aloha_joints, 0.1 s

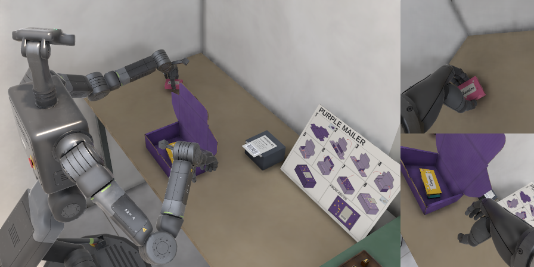R joints 26 47 -21 126 52 -83 14, 417 -214 907, -1 -1 -100, 87 50 -1, 52, tips 15 13 124, 21 80 125, 4 80 125, -12 81 121, -28 82 109. L joints 51 25 -22 55 5 -73 62, 656 417 817, 10 -7 -99, -58 -82 0, 51, tips 15 -14 125, 21 -80 126, 4 -80 126, -12 -80 122, -27 -78 109. Torso joints 289. Base. Camera -180 -1239 2166, 38 64 -67, 86 -51 0
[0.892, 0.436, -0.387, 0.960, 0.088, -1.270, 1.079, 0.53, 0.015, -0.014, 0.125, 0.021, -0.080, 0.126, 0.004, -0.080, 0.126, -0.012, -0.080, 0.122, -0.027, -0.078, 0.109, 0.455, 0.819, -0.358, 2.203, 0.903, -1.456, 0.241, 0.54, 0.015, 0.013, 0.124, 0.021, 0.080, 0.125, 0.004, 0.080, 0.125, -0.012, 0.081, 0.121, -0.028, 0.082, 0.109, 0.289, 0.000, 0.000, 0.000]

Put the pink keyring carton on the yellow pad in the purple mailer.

[0.769, 0.510, -0.377, 1.300, 0.163, -1.429, 1.043, 0.37, 0.015, -0.027, 0.123, 0.021, -0.073, 0.125, 0.004, -0.078, 0.125, -0.012, -0.077, 0.121, -0.028, -0.078, 0.109, 0.454, 0.820, -0.358, 2.203, 0.903, -1.456, 0.241, 0.54, 0.015, 0.014, 0.124, 0.021, 0.080, 0.125, 0.004, 0.081, 0.126, -0.012, 0.081, 0.121, -0.028, 0.082, 0.109, 0.290, 0.000, 0.000, 0.000]
